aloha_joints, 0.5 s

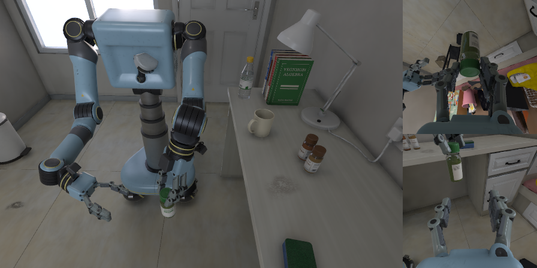R joints 42 -7 61 68 -69 102, 666 36 8, 33 92 -22, 94 -34 0, 70. L joints 59 1 73 18 -109 -38, 674 187 70, 24 -28 -93, 71 70 -2, 38. Torso joints 304. Camera 1018 272 573, -77 1 -64, -1 100 2
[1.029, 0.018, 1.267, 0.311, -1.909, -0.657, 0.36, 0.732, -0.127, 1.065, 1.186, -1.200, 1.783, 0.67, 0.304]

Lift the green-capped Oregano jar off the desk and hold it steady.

[1.047, -0.158, 1.171, 0.189, -1.815, -0.716, 0.00, 0.730, -0.128, 1.069, 1.183, -1.200, 1.786, 0.67, 0.304]
